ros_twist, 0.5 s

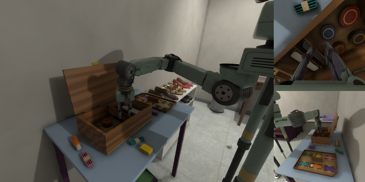R 635 224 100, 13 -10 -99, 61 79 0, 33. Base. Camera 218 647 456, 58 -73 -36, -77 -63 3

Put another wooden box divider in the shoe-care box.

twist: {linear: {x: 0.023, y: 0.001, z: 0.013}, angular: {x: 0.10, y: 0.07, z: -0.88}}
gripper: {position: 0.026}
cmd_vel: {linear: {x: 0.000, y: 0.000}, angular: {z: 0.000}}
